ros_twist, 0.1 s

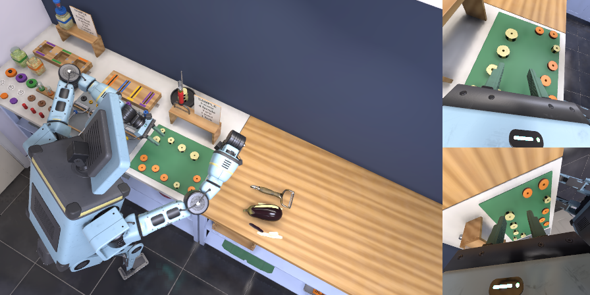R 611 -204 179, -26 26 -93, -94 -30 18, 44. L 480 88 112, 36 -68 -64, -88 -47 1, 49. Base. Camera 100 -737 1612, 35 34 -87, 77 -64 5

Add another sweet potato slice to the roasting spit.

right_twist: {linear: {x: 0.000, y: 0.000, z: 0.000}, angular: {x: 0.00, y: 0.00, z: 0.00}}
right_gripper: {position: 0.044}
left_twist: {linear: {x: -0.129, y: -0.194, z: -0.065}, angular: {x: 0.01, y: 0.01, z: -0.38}}
left_gripper: {position: 0.049}
cmd_vel: {linear: {x: 0.000, y: 0.000}, angular: {z: 0.00}}
